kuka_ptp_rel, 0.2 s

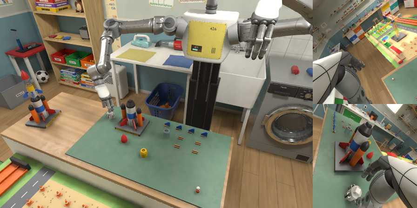R joints 36 85 -59 101 111 -35 -45, 554 -467 95, 0 0 -100, 62 79 0, 51, tips 13 17 134, 26 84 135, 7 85 135, -11 43 71. L joints 94 69 -51 110 83 -96 61, 632 236 595, 0 0 -100, -100 0 0, 104, tips 9 10 133, 25 -112 135, 7 -113 135, -11 -113 131. Torso joints 856. Base. Camera 1328 197 830, -74 -32 -59, -39 92 -1

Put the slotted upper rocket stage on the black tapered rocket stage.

R: PTP_REL {A1 -0.33, A2 -0.60, A3 -0.04, A4 -0.51, A5 -0.28, A6 0.23, A7 -0.25}
